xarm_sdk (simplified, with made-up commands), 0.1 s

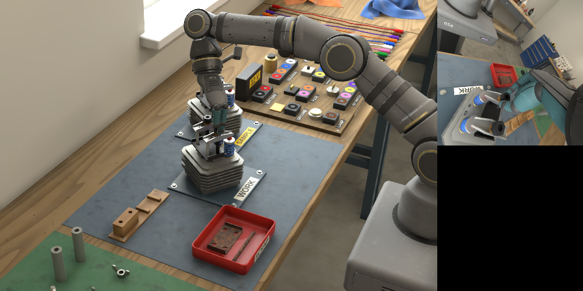R 521 25 156, 0 0 -100, -63 78 0, 7, tips 13 25 104, 13 53 105, 5 36 62. Base. Camera 9 1082 887, 36 -75 -55, -90 -44 2
arm.set_servo_cartesian([520.6, 25.3, 156.3, 179.8, -0.2, -141.3])
arm.set_gripper_position(74)
arm.move_thumb(12.5, 25.1, 104.5)
arm.move_index(12.8, 53.4, 105.5)
arm.move_middle(5.4, 36.0, 61.7)
base.move(0.0, 0.0, 0.0)

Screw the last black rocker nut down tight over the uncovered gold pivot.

arm.set_servo_cartesian([519.7, 25.2, 156.8, 179.8, -0.2, -152.8])
arm.set_gripper_position(45)
arm.move_thumb(12.5, 24.1, 104.5)
arm.move_index(12.8, 48.4, 105.5)
arm.move_middle(5.3, 36.1, 61.9)
base.move(0.0, -0.1, 0.0)
